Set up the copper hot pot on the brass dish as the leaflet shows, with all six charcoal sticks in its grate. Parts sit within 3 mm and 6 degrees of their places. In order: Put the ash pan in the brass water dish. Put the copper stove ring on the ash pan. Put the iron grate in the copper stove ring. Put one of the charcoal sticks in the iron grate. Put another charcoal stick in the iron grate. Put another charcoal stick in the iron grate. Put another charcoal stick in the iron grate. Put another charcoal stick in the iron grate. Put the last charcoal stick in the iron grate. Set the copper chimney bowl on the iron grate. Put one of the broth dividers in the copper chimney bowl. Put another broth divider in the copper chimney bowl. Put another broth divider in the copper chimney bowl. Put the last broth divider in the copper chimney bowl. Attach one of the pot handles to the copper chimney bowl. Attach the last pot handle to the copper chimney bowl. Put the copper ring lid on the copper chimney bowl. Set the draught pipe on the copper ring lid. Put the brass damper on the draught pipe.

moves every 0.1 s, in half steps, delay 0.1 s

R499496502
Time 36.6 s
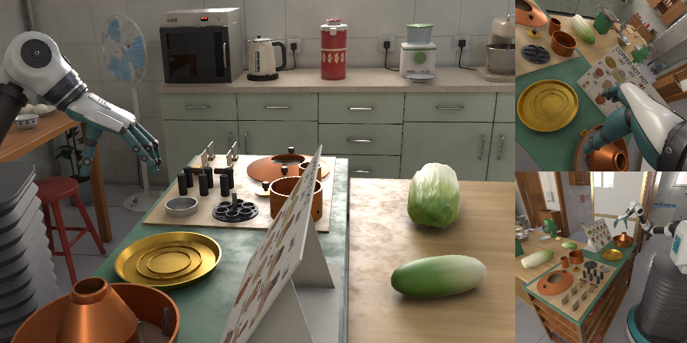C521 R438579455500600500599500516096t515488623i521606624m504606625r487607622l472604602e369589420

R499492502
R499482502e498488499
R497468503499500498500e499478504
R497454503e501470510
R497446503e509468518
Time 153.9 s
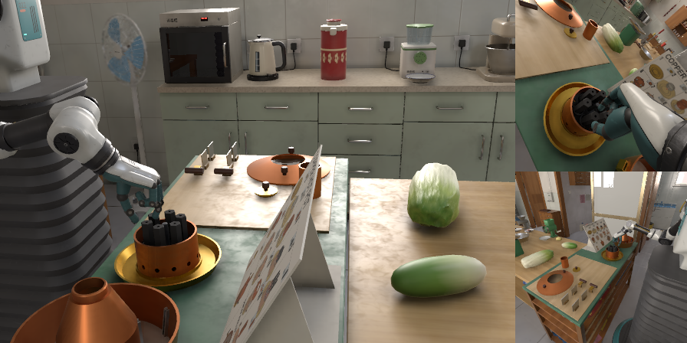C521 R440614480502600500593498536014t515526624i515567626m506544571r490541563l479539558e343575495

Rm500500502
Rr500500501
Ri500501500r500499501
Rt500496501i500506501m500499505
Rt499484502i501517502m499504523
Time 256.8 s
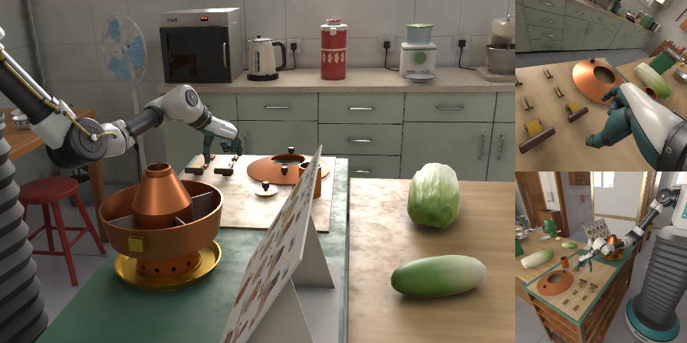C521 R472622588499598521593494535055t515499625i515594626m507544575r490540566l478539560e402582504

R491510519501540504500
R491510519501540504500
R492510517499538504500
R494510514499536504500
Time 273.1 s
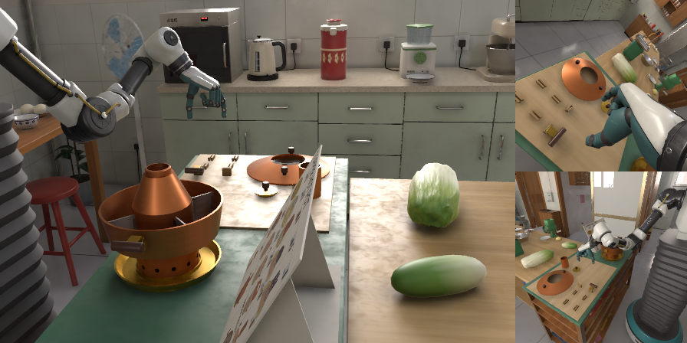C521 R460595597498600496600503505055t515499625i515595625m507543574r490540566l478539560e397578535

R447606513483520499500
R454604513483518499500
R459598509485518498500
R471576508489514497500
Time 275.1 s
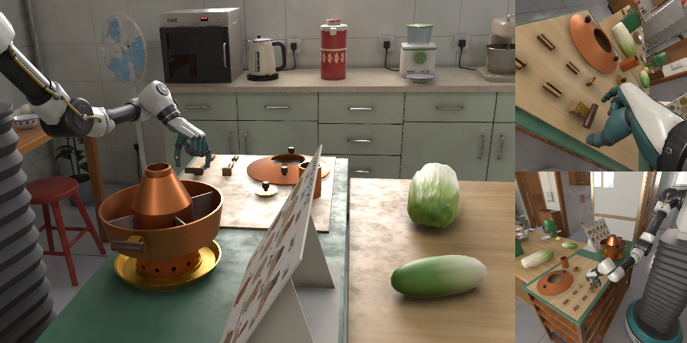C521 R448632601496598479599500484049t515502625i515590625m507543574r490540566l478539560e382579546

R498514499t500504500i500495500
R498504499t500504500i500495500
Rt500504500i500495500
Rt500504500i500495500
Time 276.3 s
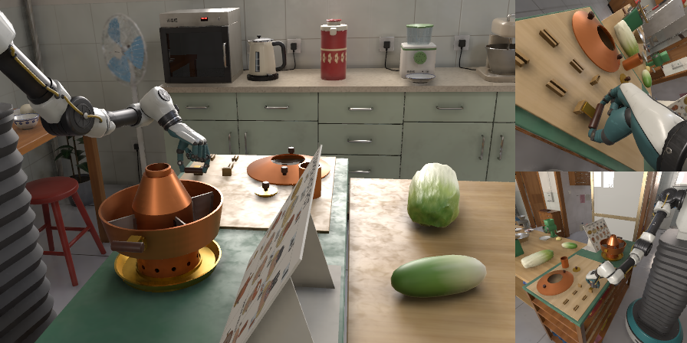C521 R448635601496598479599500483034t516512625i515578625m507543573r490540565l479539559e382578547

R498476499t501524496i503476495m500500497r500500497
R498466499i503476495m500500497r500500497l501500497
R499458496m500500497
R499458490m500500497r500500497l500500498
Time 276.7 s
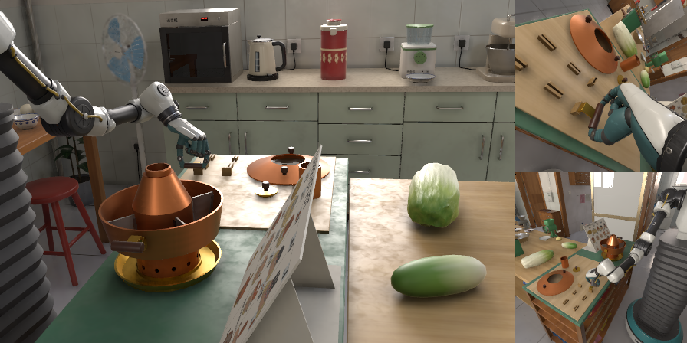C521 R448631601496598479599500483033t516512624i515577625m507544569r490540561l479539556e382578547

R506472477m500500497l500500498
R512488468
R511498474m500500497r500501498l500501498
R504498486
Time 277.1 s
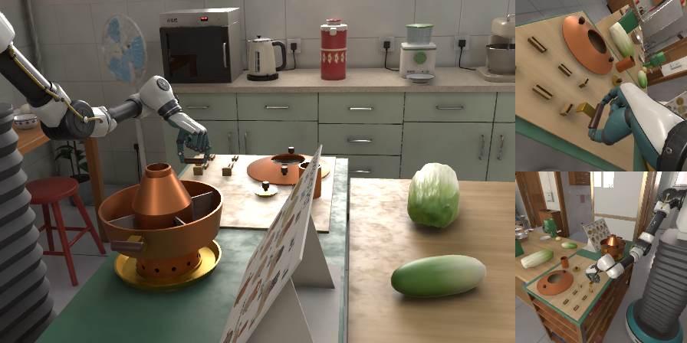C521 R450627597496598479599500483033t516512624i515577625m507544565r490540559l479539553e383580544

R499496498
Rm500501499r499501499l500501499
hold
B497498497
Rr500501499l500501499 B489494487
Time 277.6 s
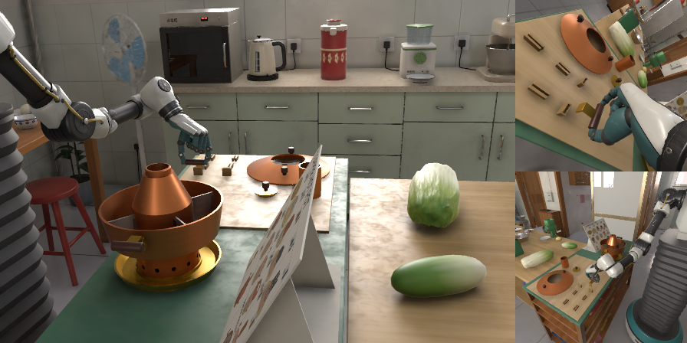C521 R450627596496598479599500483034t515512624i515577625m507544563r490541557l478541552e384580542

B478489474
B469484462
B463481456
B462480455
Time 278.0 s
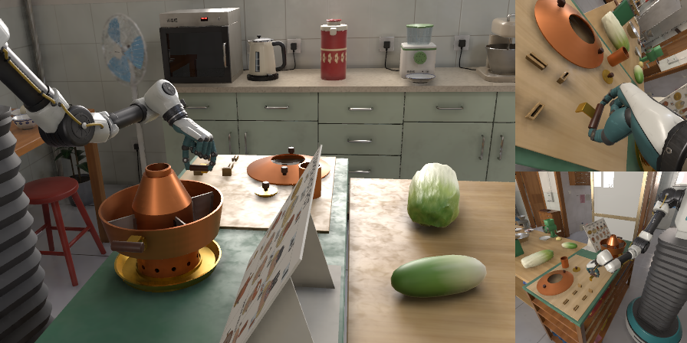C521 R456627580495598479597500477034t515512624i515577625m507544563r490542556l478542551e387581529

B465482460
B473486468
B485492481
hold
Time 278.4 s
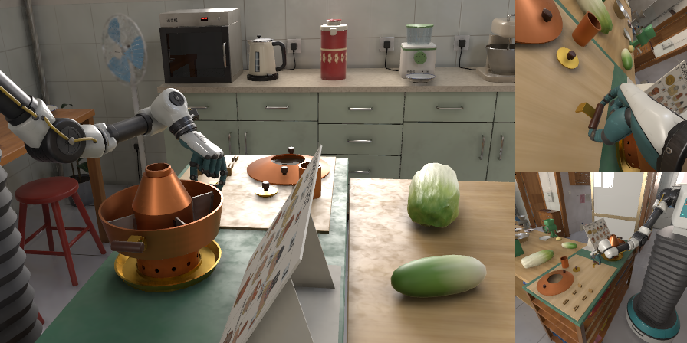C521 R465627545492598480594500466034t515512624i515577625m507545563r490542556l478542551e390580505

hold
hold
hold
hold
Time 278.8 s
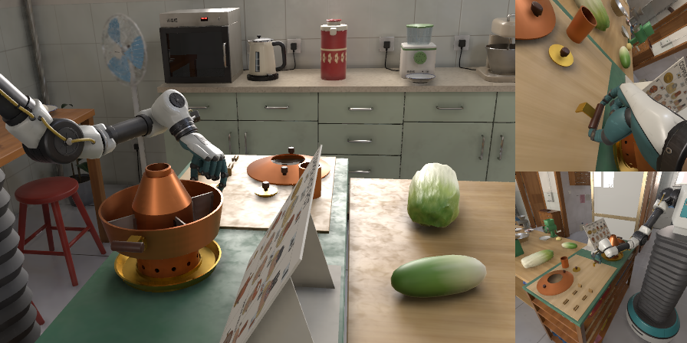C521 R465627545492598480594500465034t515512624i515577625m507545563r490542556l478542551e390580504

hold
hold
hold
hold
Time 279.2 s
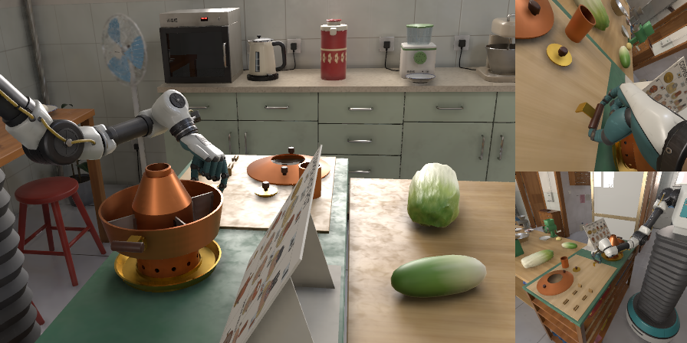C521 R465627543492598480594500465034t515512624i515577625m507545563r490542556l478542551e390581503

hold
hold
R498494499500490500500
R497492497500480500500
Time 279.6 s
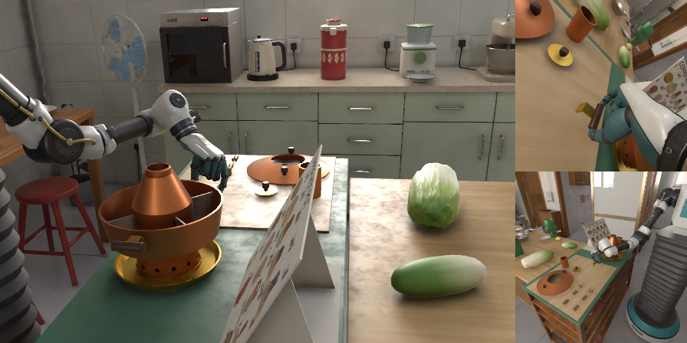C521 R465627544492598480594500465034t515512624i515577625m507545563r490542556l478542551e390580503

R499490496500470500500
R499488496500462500500
R499486496500458500500
R497486497500456500500
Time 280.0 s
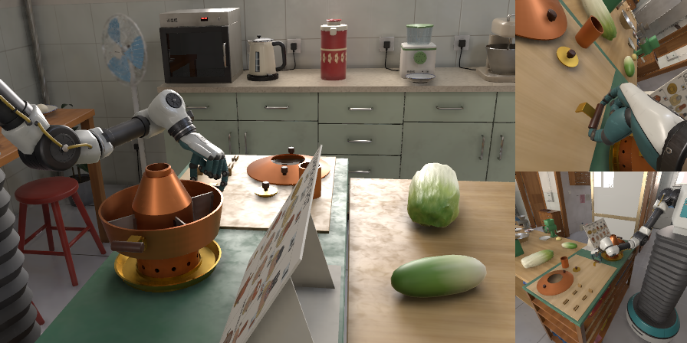C521 R466626543496598479598500482034t515512624i515577625m507545563r490542556l478542551e389583499

R497484497500456500500
R497482497501456502500
R497480497501456502500
R497480497501454502500
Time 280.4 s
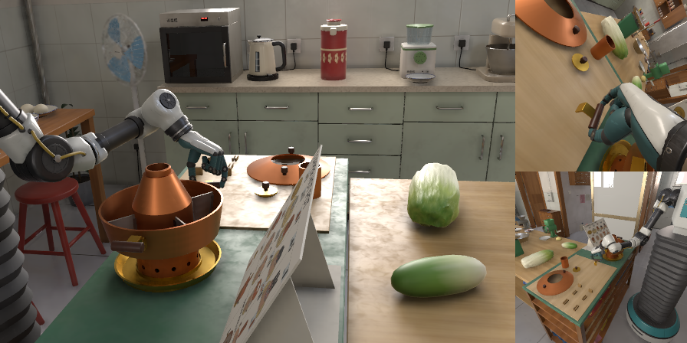C521 R466624543501598478599501511034t515512624i515577625m507545563r490542556l478542551e387586491

R496482495500456500500
R498480494502456499500
R498480494502456499500
R499478496501454502500
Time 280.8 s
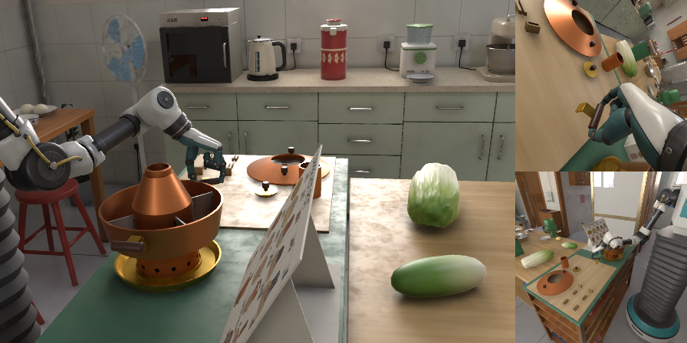C521 R466621542507598479592502539034t515512624i515577625m507545563r490542556l478542551e389588483

R497478497501454502500
R497478497501456502500
R496478495500456500500
R496476495500456500500
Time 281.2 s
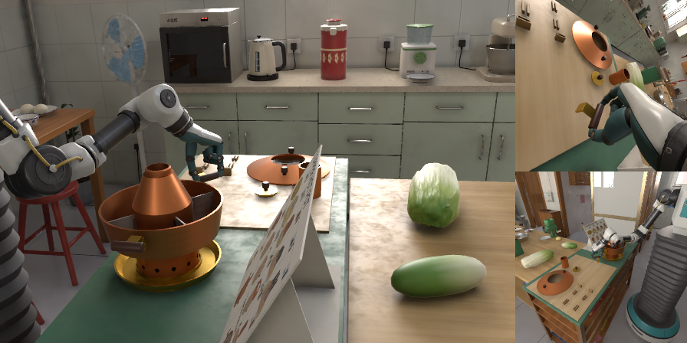C521 R466617542512598483576502564034t515512624i515577625m507545563r490542556l478542551e393587474

R496476495501456502500
R496476495501456502500
R496476495501456502500
R496478493501456502500
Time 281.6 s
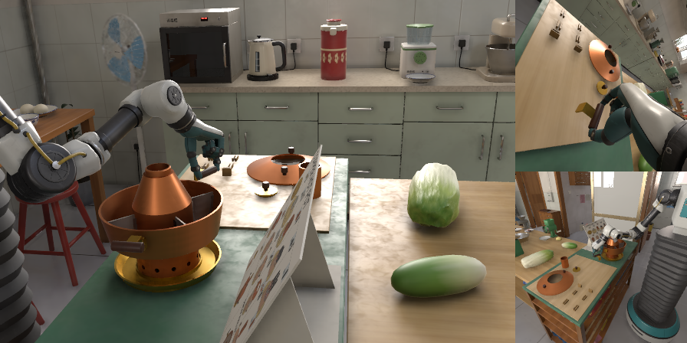C521 R466613541516598487555503584034t515512624i515577625m507545563r490542556l478542551e399583465

R496476495502456501500
R496476493502456501500
R496476493500456500500
R496476493500454500500
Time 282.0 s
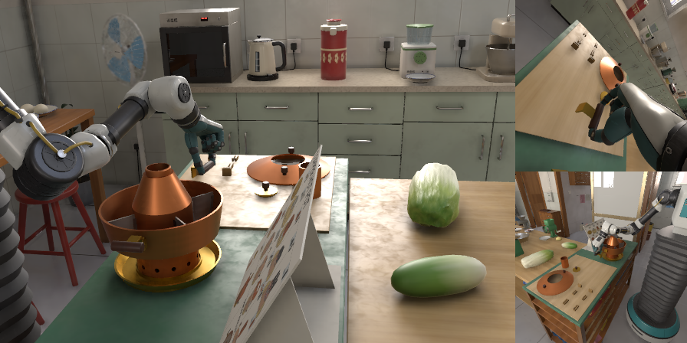C521 R466610540518598492528502596034t515512624i515577625m507545563r490542556l478542551e407577456

R496476495501456502500
R496476493501456502500
R496476493501456502500
R494476493501456502500
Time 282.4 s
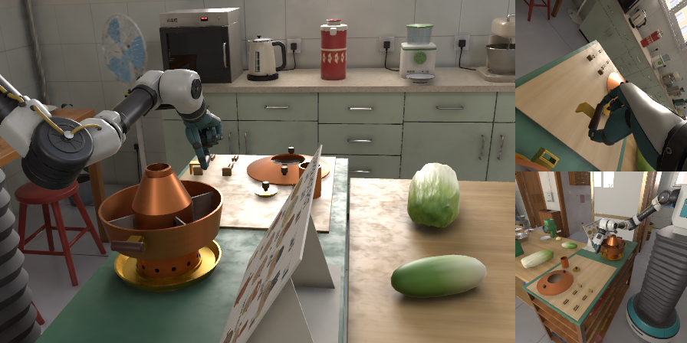C521 R465606538520598498499503600034t515512624i515577625m507545563r490542556l478542551e415568450

R494476493501456502500
R493478491501456502500
R493478491501454502500
R493478490501454502500
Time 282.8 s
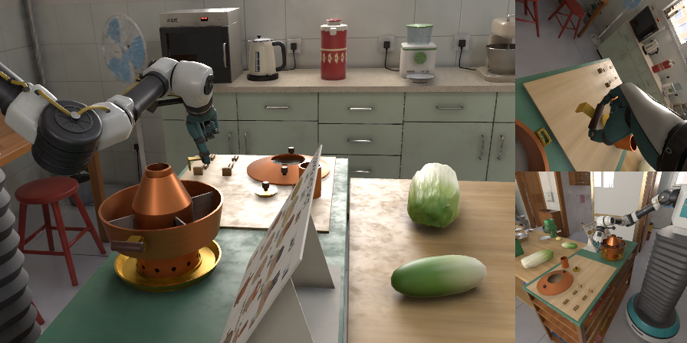C521 R465602537519598504470502595034t515512624i515577625m507545563r490542556l478542551e421561448

R493480490500456500500
R493482490500456500500
R491482490500456500500
R490482488501456502500
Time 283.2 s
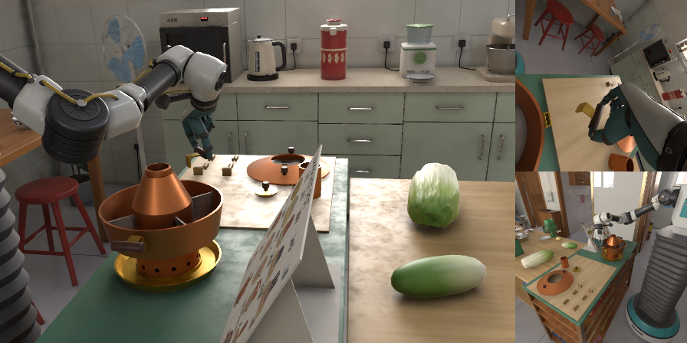C521 R464599535516598509444502583034t515512624i515577625m507545563r490542556l478542551e424558450

R488484487501456502500
R487486485501456502500
R487488485500456500500
R487492483500456500500
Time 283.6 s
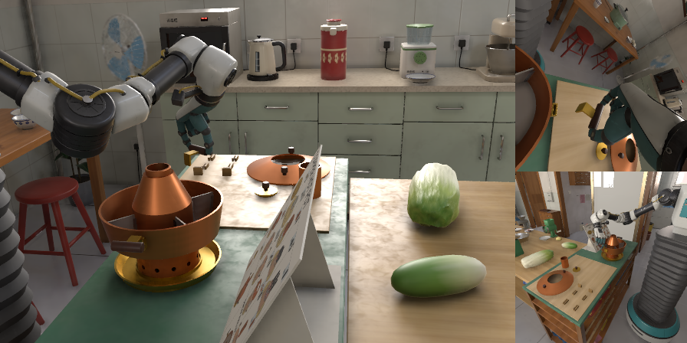C521 R462596533512598514422501563034t515512624i515577625m507545563r490542556l478542551e426557454

R482496480500454500500
R481500478500456500500
R476506475500458500500
R476512474500460500500
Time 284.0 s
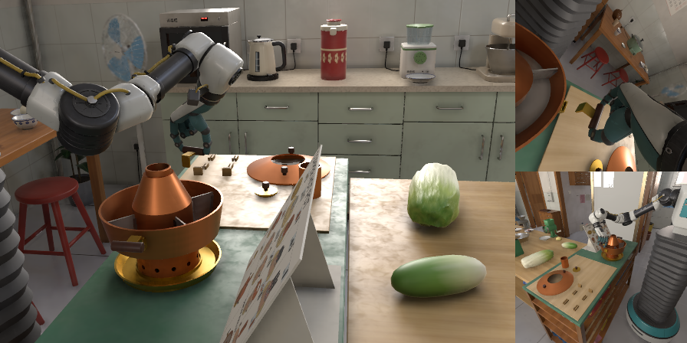C521 R459596530508598517407500537034t515512624i515577625m507545563r490542556l478542551e426558458

R479522479498470501500
R486528485498482501500
R492520494
hold
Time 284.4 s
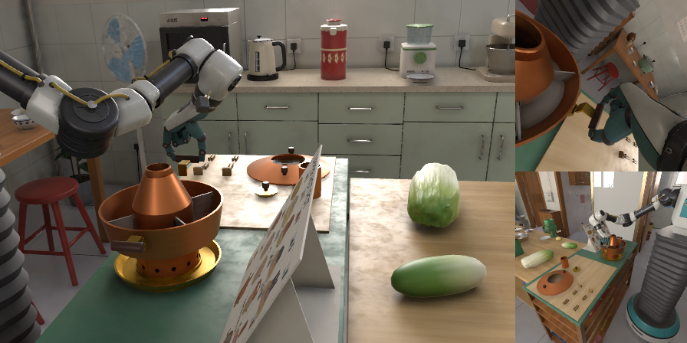C521 R456600526503598518402500517034t515512624i515577625m507545563r490542556l478542551e425560460

hold
hold
R496498501502500499500
R497502505504500499500
R497504505505500496500
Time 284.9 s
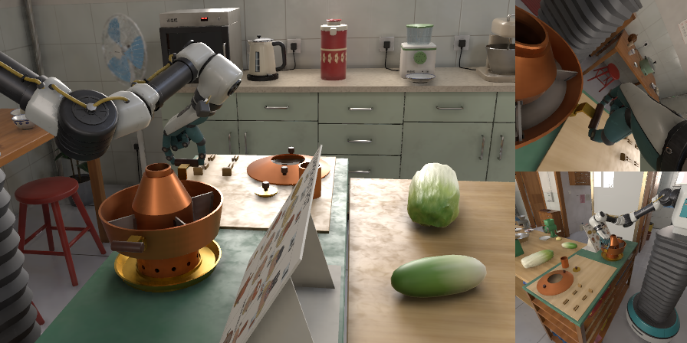C521 R455602525503598519401500517034t515512624i515577625m507545563r490542556l478542551e424560460

R497506503
R496508499
R498508499
R498508499
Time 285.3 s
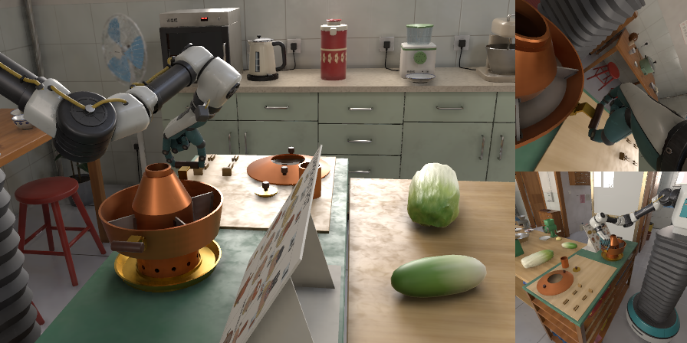C521 R455604526505598521401501517034t515512624i515577625m507545563r490542556l478542551e424561459

R498508499
R498508499
R498508499
R498508499
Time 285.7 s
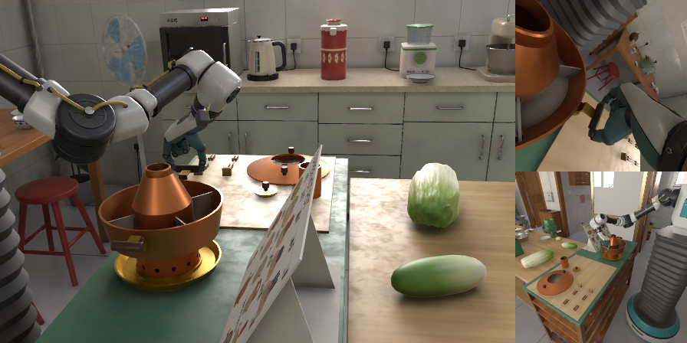C521 R456606526505598521401501517034t515512624i515577625m507545563r490542556l478542551e423562459

R496510499
R496510501
R498508501
R498504501
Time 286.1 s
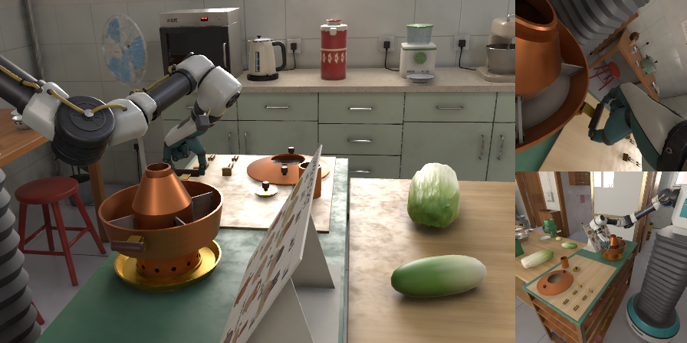C521 R455608526505598521401501517034t515512624i515577625m507545563r490542556l478542551e422563460

hold
R498498499
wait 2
R494496500500498500500t502524496r500501500
R492496500500496500500
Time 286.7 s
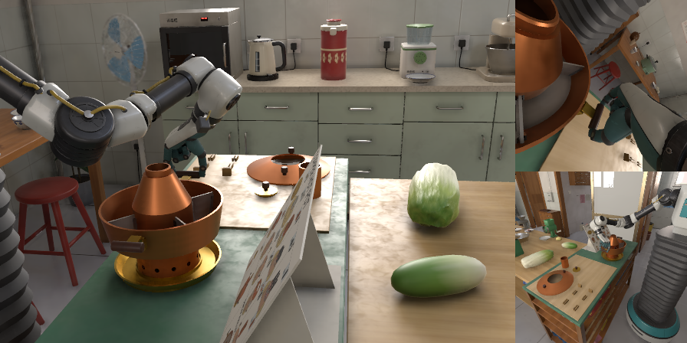C521 R455609526505598521401501517034t515512624i515577625m507545563r490542556l478542551e422563460

hold
R494498502
hold
hold
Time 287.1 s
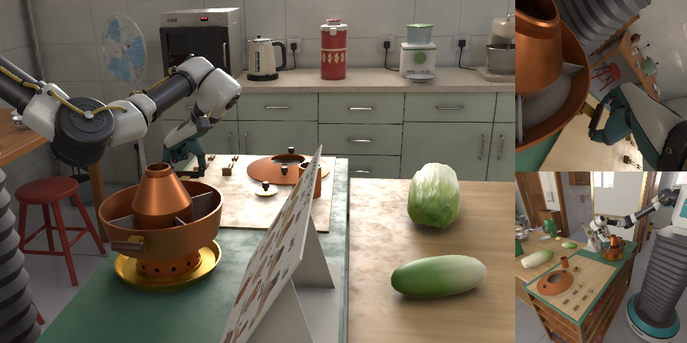C521 R455609526504598521401501515034t515512624i515577625m507545563r490543556l478542551e422564460

hold
R494496500
R492496500500498500500
hold
hold
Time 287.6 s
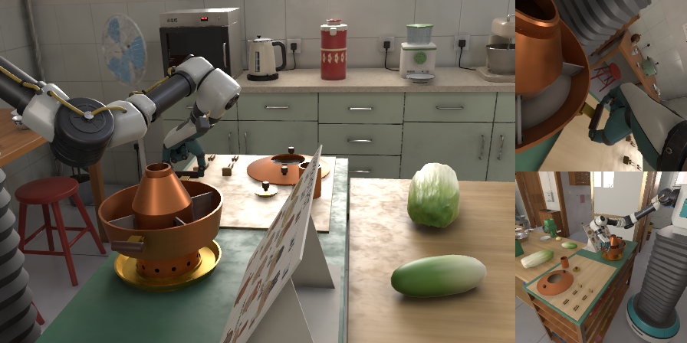C521 R454609526504598521401501515034t515512624i515576625m507545563r490543556l478542551e422564460

hold
Rt505525496i502478495
R494496502500498500500
hold
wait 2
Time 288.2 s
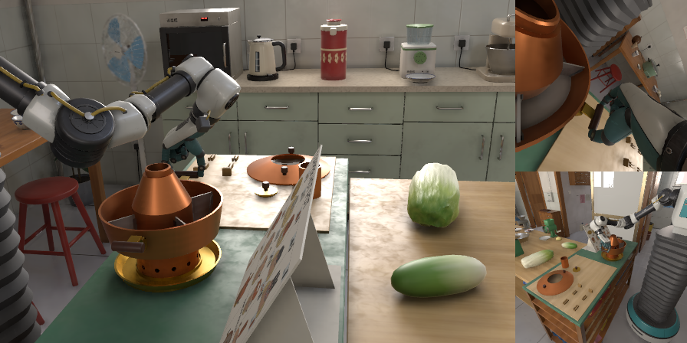C521 R454609526504598521401501513034t515511624i515576625m507545563r490543556l478542551e422564461

Rt502513499i501489499
R494494500t499500500i500499500
R494492500t500498500i500502500
R496490499t500497500i500505500
R498484499t501493500i500512500m500499503r500499502l500499501
R498476499t500494500m500499506r500500504l501497503
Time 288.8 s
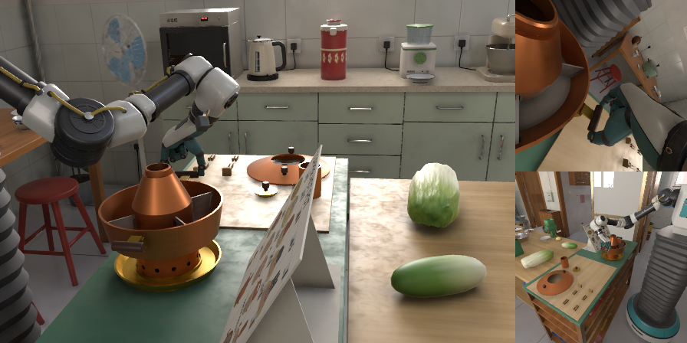C521 R454608526504598521401501513039t515507624i515578625m507545563r490543556l478542551e422564460

R498466501t500496500m500498507r500499504l500499504
R498462501t500502500m500500506r500498506l500499503
R498470501m500500505r500498505l500501504
Rm499501504r500499504l501499504
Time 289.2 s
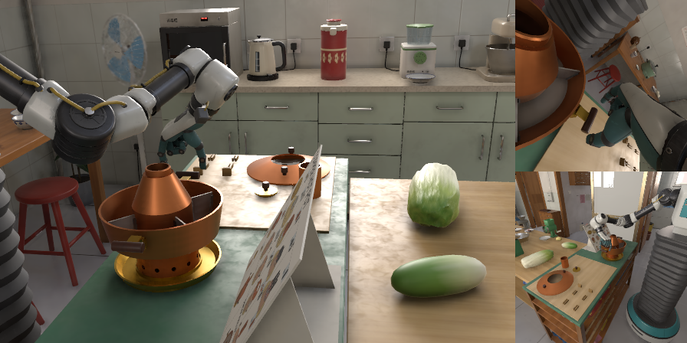C521 R454603526504598521401501513048t515502624i515588625m507543570r490542561l478540555e423562459

Rl501499504
Rr500500502
hold
Ri500501500m500500501
Rt499497501i502505501m500501512
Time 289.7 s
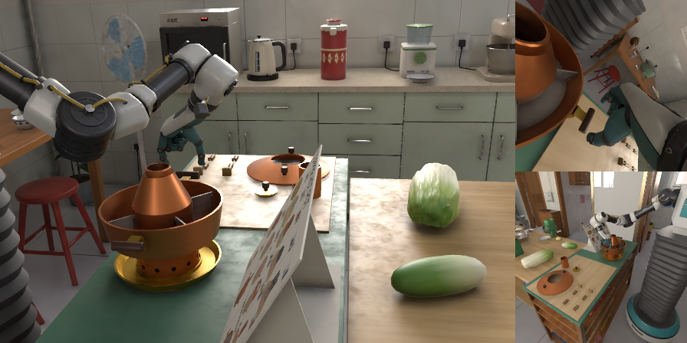C521 R454602526504598521401501513047t515504624i515588625m506544574r490540566l479539559e424561459

Rt499490500i505508501m499510532
Rt500486499i506514499m499539546
Rt500487498i506509499m501559537
Ri504508498m501545518
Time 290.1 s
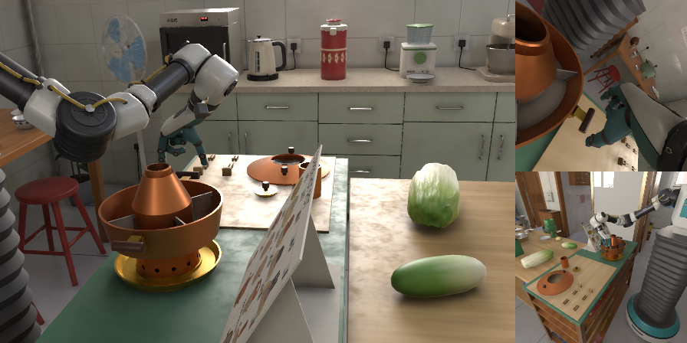C521 R454602526504598521401501513066t515495625i520598626m505554607r490540566l479539559e424561459

Rt500497499m502525502
Rm501511500
hold
hold
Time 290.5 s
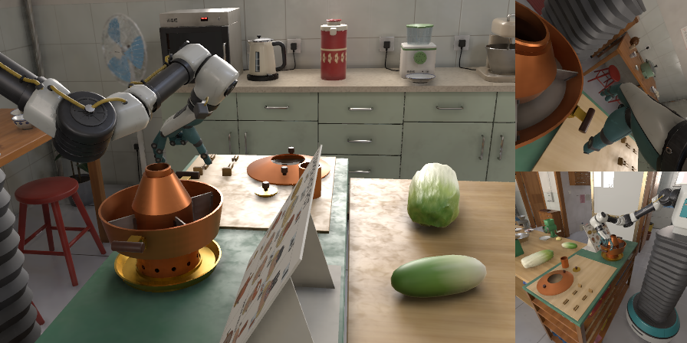C521 R454602526504598521401501513096t515488623i524606624m506602625r490540566l479539559e424561459

hold
hold
R498494501500508500500t500517501i500484501m500488499
R501488502498516501500
R503484503496528501500t500514501i500487501m500488500
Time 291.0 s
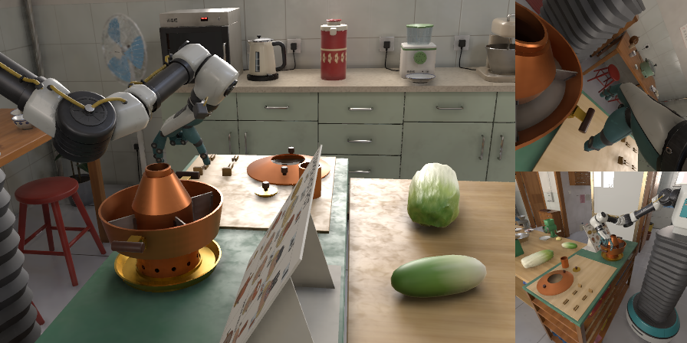C521 R454602526504598521401501516086t515497624i524596626m507600625r490540566l479539559e424561458

R504482507495536504500t500512500i500489500m500487501
R507484510495540504500t500514500i500488500m500487500
R510484514495542504500t500513500i500490500m500488500
R515488517495544504500t500510500i500490500m500488500
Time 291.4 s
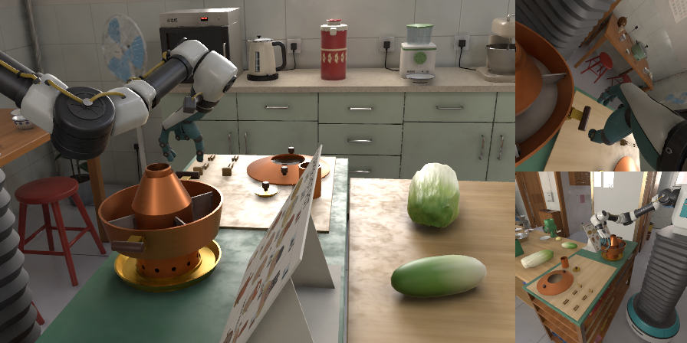C521 R455599527507599516407500538053t515514624i524581626m507584625r490540566l479539559e425558455

R518490518495544504500t500502500i500495500m500495500
R521496521494544502500t500502500i500496500m500495500
R524500525494542502500i500498500
R526506526494544502500t501508499i500495499m500495499r500500498l500500499
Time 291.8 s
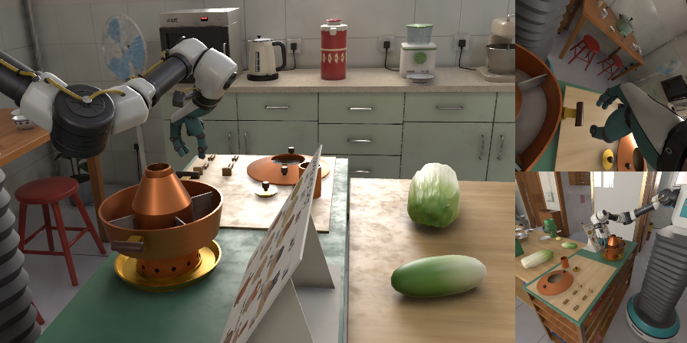C521 R459598531508599510422500563040t515519625i524574626m507575625r490540566l479539559e425557453

R528508527495544504500t500502500i500498500m500498500r499500500l500501500
R530512527494544502500i500501500r500500501l500500501
R531518529494542502500t500497500r500500501l500500501
R533524528494542502500t500498500
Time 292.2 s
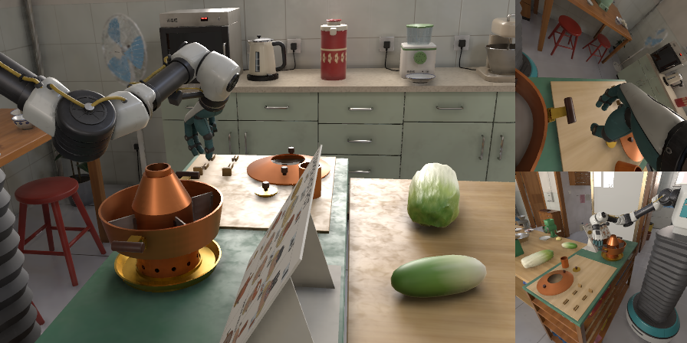C521 R465601535508600503443502582035t515522624i524572625m507573625r490540566l479539560e424560458

R535528530495544504500
R537534529492544502500
R537540529492544502500
R537546527494542502500
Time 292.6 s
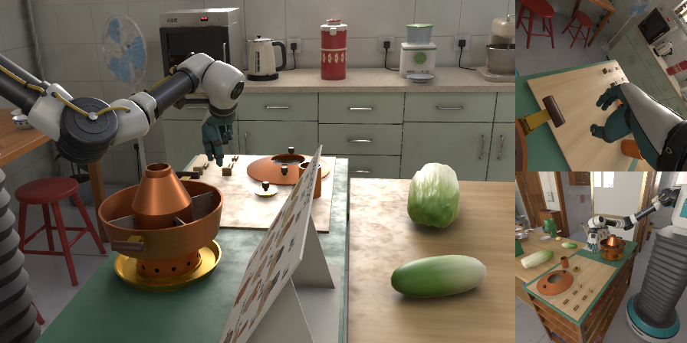C521 R472607541505600497469505595037t515521624i524573625m507573625r490540566l478539560e422565466

R536548525494540502500
R530544519496534499500
R523536514496526499500
R510520507498514499500
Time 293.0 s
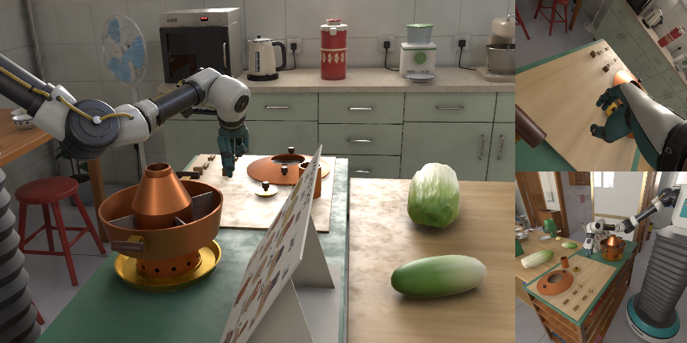C521 R479616545502600492493508599037t515521624i524573625m507573625r490540566l478539560e419568477

hold
hold
hold
hold
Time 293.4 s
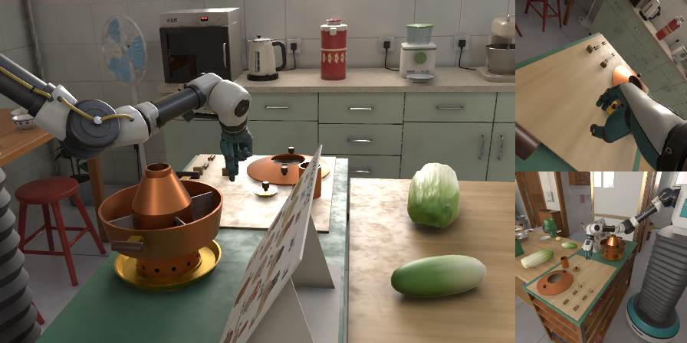C521 R480619546502600491497509600037t515521624i524573625m507573625r490540566l478539560e418568480

B501500500
B504502498
B508505497
B513508495
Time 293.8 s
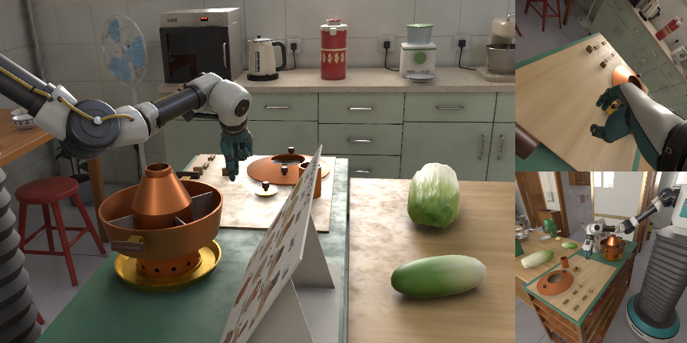C521 R480618546502600492497509600037t515521624i524573625m507573625r490540566l478539560e418568480

B518510493
B523513491
B526515490
B530517489
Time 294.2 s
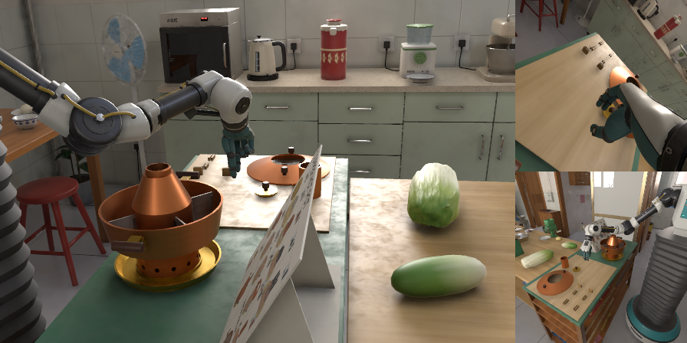C521 R481618552502600491499509600037t515521624i524573625m507573625r490540566l478539560e418568486

B534519487
B539521485
B541523484
B544525483
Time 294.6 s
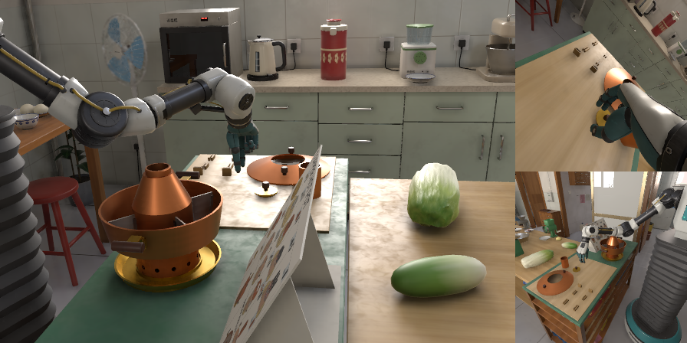C521 R484618562502600491503509600037t515521624i524573625m507573625r490540566l478539560e418568498

B547526482
R498496501 B549527481
B551528481
B552529480
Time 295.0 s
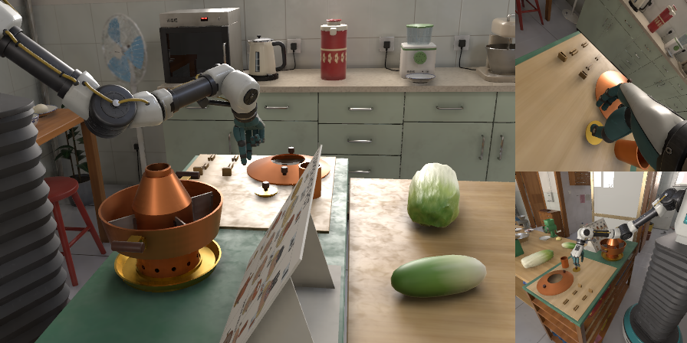C521 R488618575501600491508509599037t515521624i524573625m507573625r490540566l478539560e418568514

B554529479
B553529479
B554530480
B554530480
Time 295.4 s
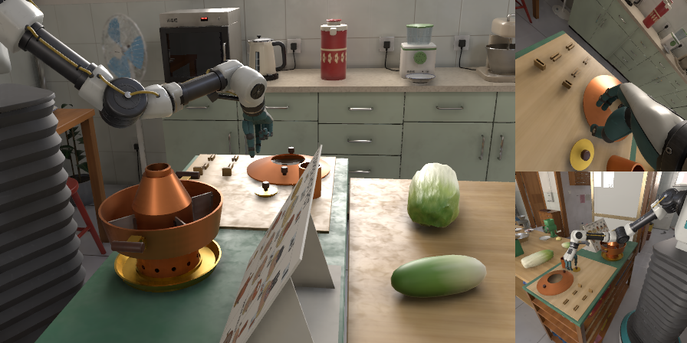C521 R494618590501600491514509599037t515521624i524573625m507573625r490540566l478539560e421568533

B553529480
B552529480
B551528480
B550527481
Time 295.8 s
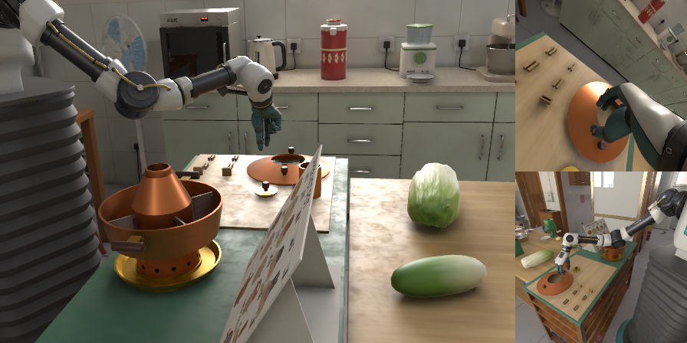C521 R500618605500600491520509598037t515521624i524573625m507573625r490540566l478539560e424568552

B547526482
B544525483
B541523484
B539521485
